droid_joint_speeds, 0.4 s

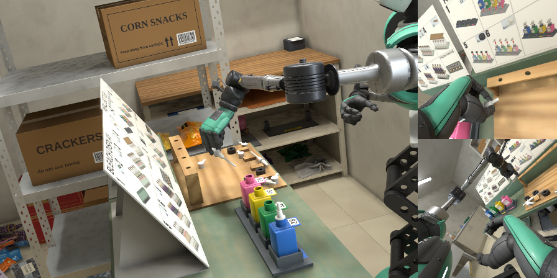R joints -27 12 -2 139 95 -79 15, 197 -6 183, -59 80 -1, 80 59 -1, 51, tips 15 14 124, 24 80 126, 6 80 125, -10 40 66, -21 39 60. L joints 103 36 -103 85 58 -86 109, 624 209 157, 9 -6 -99, -59 -81 0, 2, tips 17 -33 124, 18 -55 125, 7 -45 63, -10 -43 56, -22 -42 51. Torso joints 253. Base. Camera 68 1492 707, 38 -86 -34, -92 -34 -17

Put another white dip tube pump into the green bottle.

[0.00, 0.00, 0.00, -0.02, 0.00, 0.00, -0.01, 0.47, 0.000, 0.000, 0.000, 0.000, 0.000, 0.000, 0.000, 0.000, 0.000, 0.000, 0.000, 0.000, 0.000, 0.000, 0.000, -0.31, 0.04, -0.16, -0.07, -0.20, 1.20, -0.95, 1.00, 0.000, 0.000, 0.000, 0.000, 0.000, 0.000, 0.000, 0.000, 0.000, 0.000, 0.000, 0.000, 0.000, 0.000, 0.000, 0.004, 0.000, 0.000, 0.000]
